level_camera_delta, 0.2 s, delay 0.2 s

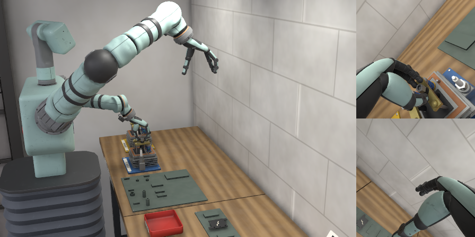R 60 291 1413, 0 100 0, 97 0 24, 81, tips 13 -10 103, 18 89 104, 3 90 105. L -194 733 1997, -1 100 -1, -98 -1 -21, 21, tips 13 -22 104, 21 -56 106, 5 -56 106. Base. Camera 1756, -1 30 95, 100 3 0

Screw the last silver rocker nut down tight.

R501501500 L502500501501401500501t500501500i500500500m500500500 B500500500
